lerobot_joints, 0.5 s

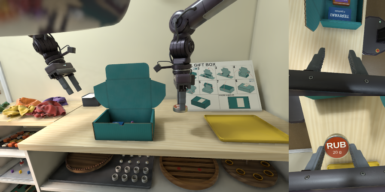R joints 89 47 -111 102 -69 -6 53, 453 -221 128, 0 -1 -100, 100 1 0, 54. L joints 64 62 -69 98 -74 9 34, 473 230 191, 1 -43 -91, -100 -2 0, 50. Torso joints 887. Base. Camera -59 -157 304, 95 14 -26, 13 -99 -5
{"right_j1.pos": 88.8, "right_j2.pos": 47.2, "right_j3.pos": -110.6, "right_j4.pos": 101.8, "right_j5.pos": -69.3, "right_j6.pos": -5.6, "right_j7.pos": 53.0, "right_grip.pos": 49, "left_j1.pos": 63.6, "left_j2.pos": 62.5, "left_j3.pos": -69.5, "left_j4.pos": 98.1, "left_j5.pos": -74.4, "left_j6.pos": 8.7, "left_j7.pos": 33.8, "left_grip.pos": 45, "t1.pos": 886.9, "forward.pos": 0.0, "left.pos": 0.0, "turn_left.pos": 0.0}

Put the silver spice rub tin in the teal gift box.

{"right_j1.pos": 85.8, "right_j2.pos": 28.4, "right_j3.pos": -106.5, "right_j4.pos": 95.3, "right_j5.pos": -71.8, "right_j6.pos": -5.7, "right_j7.pos": 65.7, "right_grip.pos": 45, "left_j1.pos": 63.8, "left_j2.pos": 62.6, "left_j3.pos": -69.3, "left_j4.pos": 98.3, "left_j5.pos": -74.6, "left_j6.pos": 8.9, "left_j7.pos": 33.9, "left_grip.pos": 45, "t1.pos": 884.6, "forward.pos": 0.0, "left.pos": 0.0, "turn_left.pos": 0.0}
